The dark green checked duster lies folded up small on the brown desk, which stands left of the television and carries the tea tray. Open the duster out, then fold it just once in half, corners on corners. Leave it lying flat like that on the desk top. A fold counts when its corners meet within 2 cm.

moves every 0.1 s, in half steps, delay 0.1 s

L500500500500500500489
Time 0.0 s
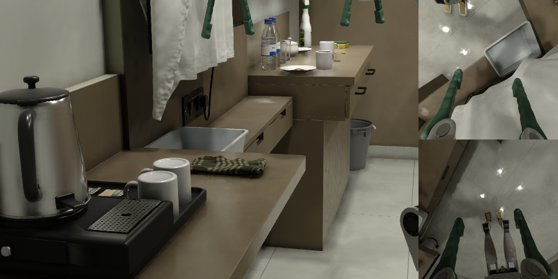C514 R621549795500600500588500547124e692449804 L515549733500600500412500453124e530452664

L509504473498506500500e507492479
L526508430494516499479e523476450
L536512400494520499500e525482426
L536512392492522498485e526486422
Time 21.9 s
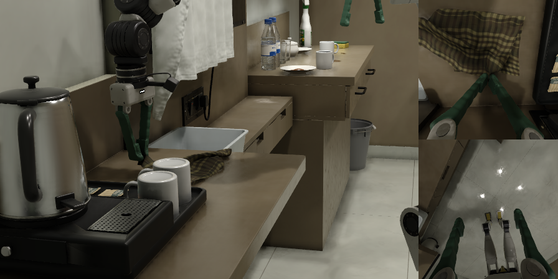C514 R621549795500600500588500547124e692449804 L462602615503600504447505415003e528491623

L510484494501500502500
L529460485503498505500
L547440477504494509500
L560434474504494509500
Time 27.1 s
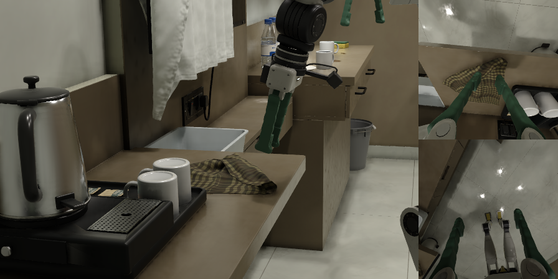C514 R621548795500600500588500547124e692449804 L528590591475596510461500408036e569445607

L449500584498526493500
L452504583497526495500
L454510581497528495500
L456516582495530495500
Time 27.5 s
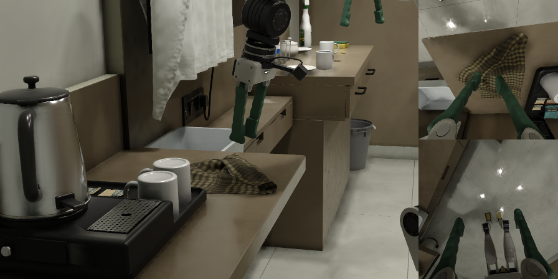C514 R621549795500600500588500547124e692449804 L517590609482598512444499417036e558444617

L456524582495532495500
L456528582495532495500
L462530575495528495500
L478520546497518497500
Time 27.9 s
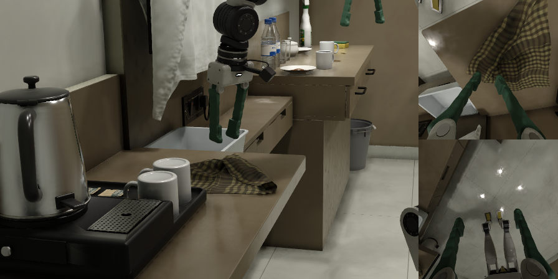C514 R621549795500600500588500547124e692449804 L507595626489599511426500433036e547448625

L492506516
hold
L502498499
L500502500500500500500
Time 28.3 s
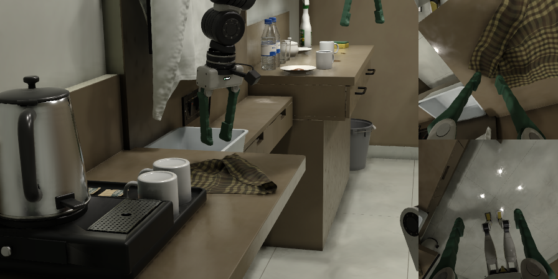C514 R621549795500600500588500547124e692449804 L504597632492599510421500439036e543450628

L496514501492510498500
L491528502485522496497
L488534505483528494500
L488534505483526494500
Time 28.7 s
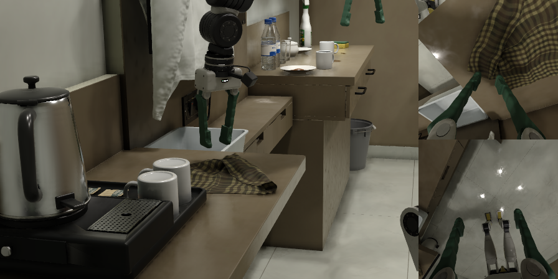C514 R621549795500600500588500547124e692449804 L503600633494600506416498445036e540452630

L495532503488516497500
L498530501
L500524500
L500516500
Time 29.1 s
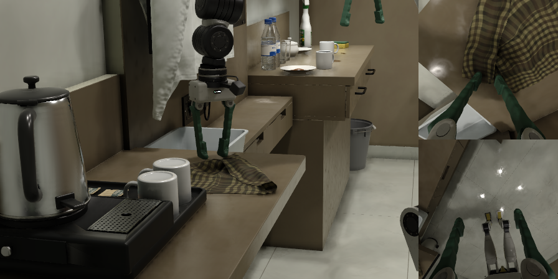C514 R621549795500600500588500547124e692449804 L502607633497600498410496457033e534458634

L500508500
L500502500
hold
hold
L500500500500500500494
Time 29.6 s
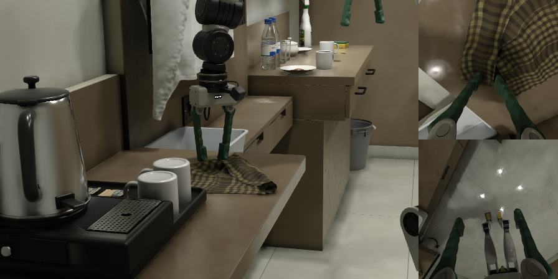C514 R621549795500600500588500547124e692449804 L502609633497600498410496456033e533460633

L502500500500500500487
L504502501
L506502501500500500490
L508500502
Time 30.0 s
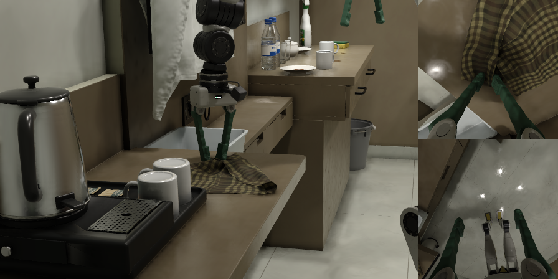C514 R621549795500600500588500547124e692449804 L502609634497600498410496456018e533460633

L508500502500500500495
L508500502
L508500502500500500495
L508500502
